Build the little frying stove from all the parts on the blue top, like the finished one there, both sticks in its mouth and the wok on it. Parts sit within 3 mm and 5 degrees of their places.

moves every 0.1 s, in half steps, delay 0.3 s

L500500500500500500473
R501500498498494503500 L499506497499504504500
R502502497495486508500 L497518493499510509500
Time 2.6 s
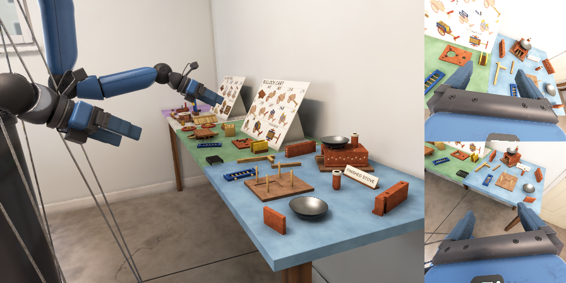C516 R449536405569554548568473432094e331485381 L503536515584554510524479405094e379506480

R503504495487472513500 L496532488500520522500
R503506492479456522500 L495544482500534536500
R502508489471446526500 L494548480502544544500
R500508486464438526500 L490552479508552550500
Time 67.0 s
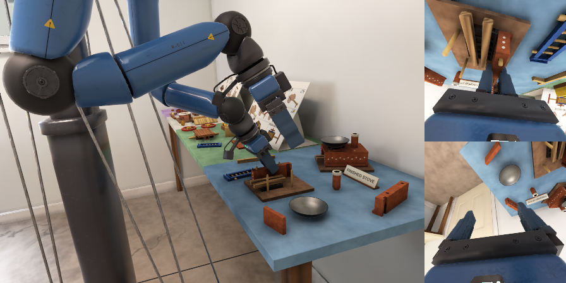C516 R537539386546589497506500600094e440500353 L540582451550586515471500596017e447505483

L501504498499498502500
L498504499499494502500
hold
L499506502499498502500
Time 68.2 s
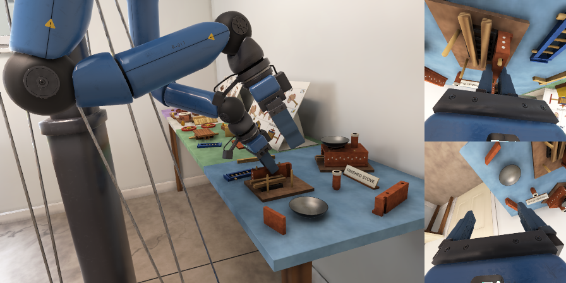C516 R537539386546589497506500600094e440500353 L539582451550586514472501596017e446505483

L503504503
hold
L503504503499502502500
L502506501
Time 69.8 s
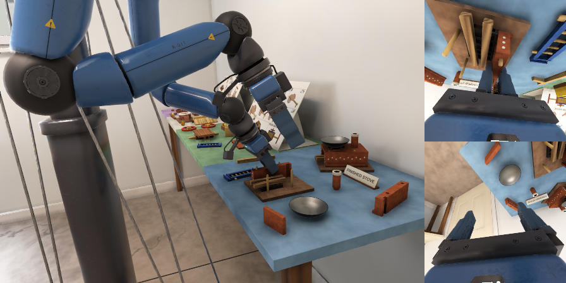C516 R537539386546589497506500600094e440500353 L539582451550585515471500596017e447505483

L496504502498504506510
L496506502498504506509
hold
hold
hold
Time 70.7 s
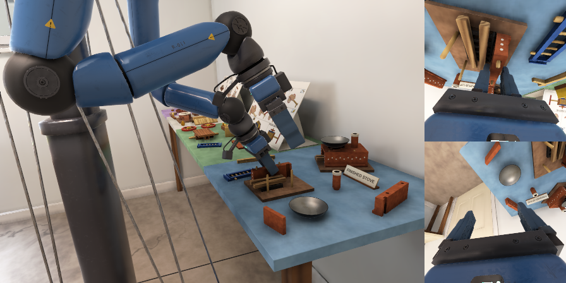C516 R537539386546589497506500600094e440500353 L539583452548587513473500596026e446505483

L498484499
L498470499500500503540
L495468493496500517540
L490474487491500532540
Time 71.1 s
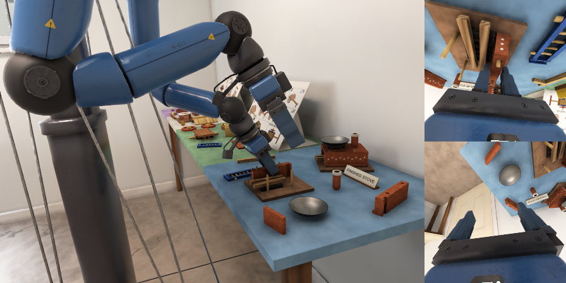C516 R537539386546589497506500600094e440500353 L539582452548587513472501596026e446505483

L487484481490500536540
L484496479490500536540
L485500477489500538538
L485500480489500535500
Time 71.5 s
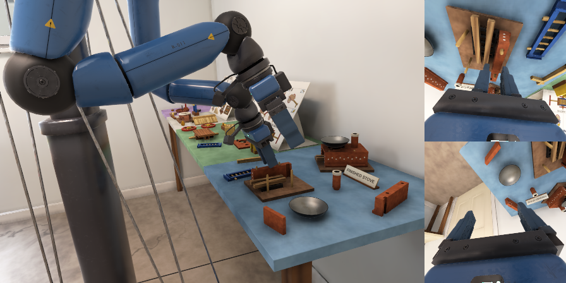C516 R537539386546589497506500600094e440500353 L537576449530595509472500596040e449506480

L489506485491500529500
L492516491495500522500
L495522496497500513500
L498522499
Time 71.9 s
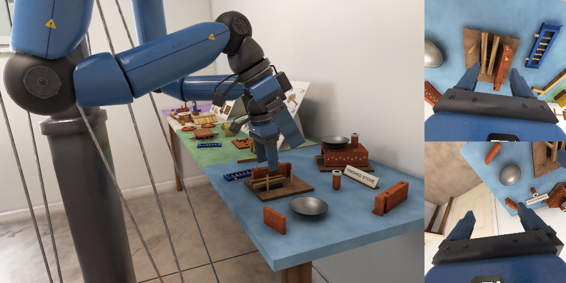C516 R537539386546589497506500600094e440500353 L534577445505600501473501596066e458507475

L500520500
L500516500
L500510500
hold
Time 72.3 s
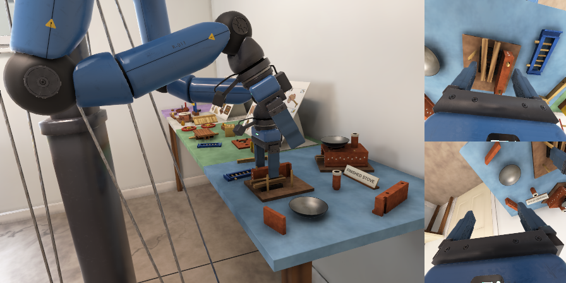C516 R537539386546589497506500600094e440500353 L533581444500600500472500596078e461507474

hold
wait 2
L500508500
L500514500
L499516502
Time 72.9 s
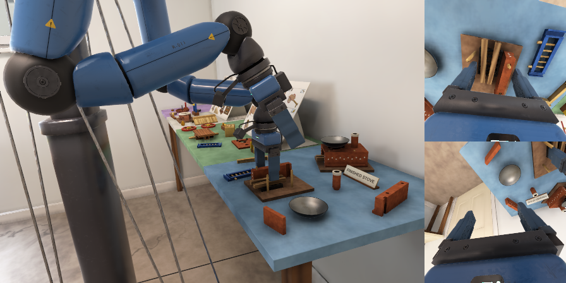C516 R537539386546589497506500600094e440500353 L533583444500600500473500596078e461507474

L500514503
L499510504
L499504504
L497500503
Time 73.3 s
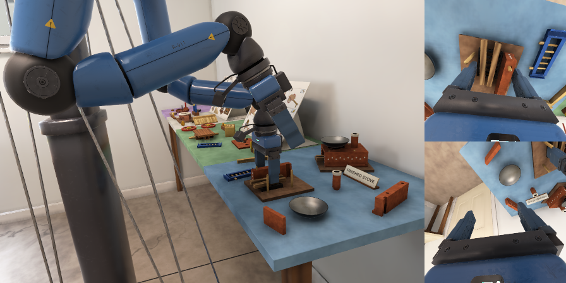C516 R537539386546589497506500600094e440500353 L533586444500600500473500596078e462507474

L497500503
L496500505
hold
hold
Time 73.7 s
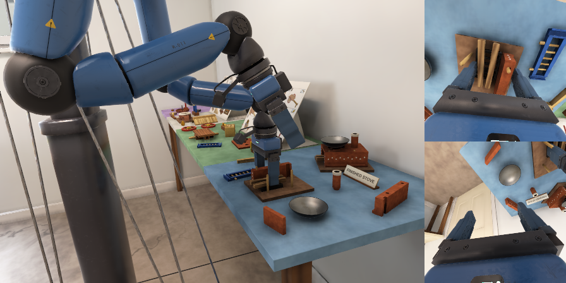C516 R537539386546589497506500600094e440500353 L533587445500600500473500596078e462507474

hold
L501496498
L501492496
L501484496
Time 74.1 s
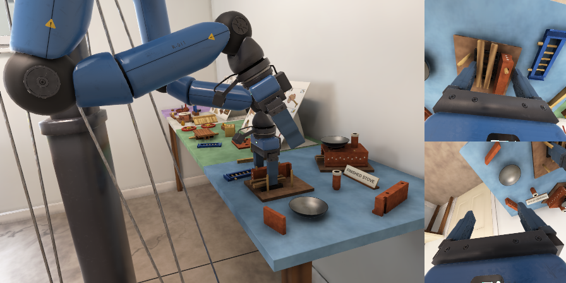C516 R537539386546589497506500600094e440500353 L533587446500600500473500596078e461507474

L500478497
L501484498
L500494500
hold
